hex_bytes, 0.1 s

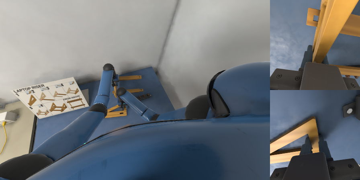R -90 835 258, 3 98 -21, 99 0 11, 21. L -181 761 457, 4 100 0, 100 -4 9, 16. Base. Camera 851, 0 89 46, 100 0 0

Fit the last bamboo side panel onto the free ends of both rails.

7F080A79580380B7F0FFF800800800800800800FF6800800800
